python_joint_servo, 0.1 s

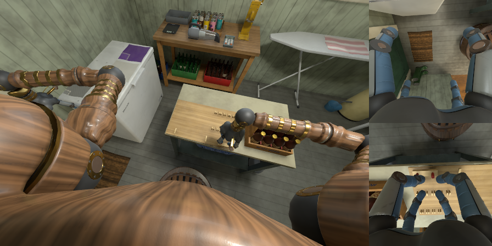R joints 61 74 -120 134 57 -82 42, 422 -201 123, 0 -1 -100, 79 62 -1, 46, tips 0 -33 179, 33 1 179, 0 32 179, -33 0 178. L joints 19 69 85 97 -70 -97 13, 334 811 236, -1 0 -100, 61 -80 0, 195, tips 0 110 179, 110 0 179, 0 -110 179, -110 0 179. Torso joints 458. Base. Camera 99 14 883, 45 9 -89, 19 -98 0
right.servo_j([1.063, 1.288, -2.098, 2.347, 0.993, -1.425, 0.740])
right.gripper.move(0.046)
right.move_thumb(0.000, -0.033, 0.179)
right.move_index(0.033, 0.001, 0.179)
right.move_middle(0.000, 0.032, 0.179)
right.move_ring(-0.033, 0.000, 0.178)
left.servo_j([0.338, 1.208, 1.477, 1.691, -1.222, -1.701, 0.232])
left.gripper.move(0.195)
left.move_thumb(0.000, 0.110, 0.179)
left.move_index(0.110, 0.000, 0.179)
left.move_middle(0.000, -0.110, 0.179)
left.move_ring(-0.110, 0.000, 0.179)
torso.move(0.458)
base.move(0.000, 0.000, 0.000)

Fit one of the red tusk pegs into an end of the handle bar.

right.servo_j([1.038, 1.253, -2.157, 2.298, 0.936, -1.389, 0.713])
right.gripper.move(0.045)
right.move_middle(0.001, 0.033, 0.178)
right.move_ring(-0.032, -0.001, 0.178)
left.servo_j([0.339, 1.209, 1.477, 1.691, -1.222, -1.702, 0.231])
